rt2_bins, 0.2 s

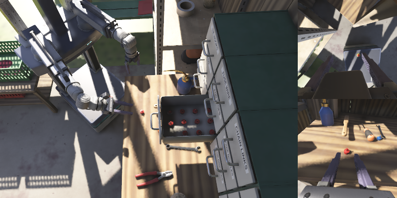R 713 -89 948, 63 63 -46, 71 -71 0, 37. L 459 170 819, 0 0 -100, 0 -100 0, 80. Camera 1128 -340 1928, -35 32 -88, 73 68 -3

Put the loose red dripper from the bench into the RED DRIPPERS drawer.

0 128 128 127 128 128 128 138 128 128 128 128 128 128 0
